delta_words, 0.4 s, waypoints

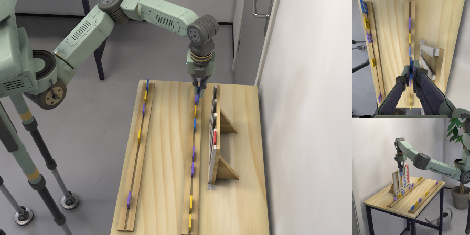R 74 918 854, 0 100 0, 100 0 -7, 5. Base. Camera 1156, 0 78 63, 100 0 0

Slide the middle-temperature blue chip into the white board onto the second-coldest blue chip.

R right 18 up 39 near 82 tipaway 0 close 5 B500500500
